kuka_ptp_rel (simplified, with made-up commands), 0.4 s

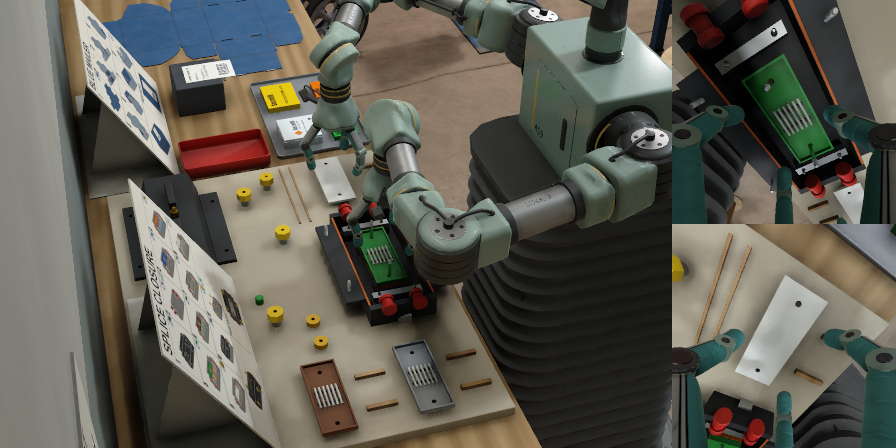R joints 101 58 -106 119 -118 98 31, 424 -286 78, 0 0 -100, -100 0 0, 90, tips 0 -53 147, 46 27 147, -46 27 146. L joints 85 15 -80 112 -136 124 52, 409 7 104, 3 1 -100, 100 -1 3, 90, tips 0 53 147, 46 -27 146, -46 -26 147. Torso joints 318. Base. Camera 851 1388 1291, -19 -76 -62, -96 26 -2

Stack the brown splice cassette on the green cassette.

R: PTP_REL {A1 0.00, A2 0.07, A3 0.00, A4 0.01, A5 0.00, A6 -0.02, A7 -0.05}
R: GRIP(90.6)
L: PTP_REL {A1 2.46, A2 12.01, A3 -1.52, A4 -4.81, A5 3.94, A6 -3.66, A7 -14.27}
L: GRIP(89.8)
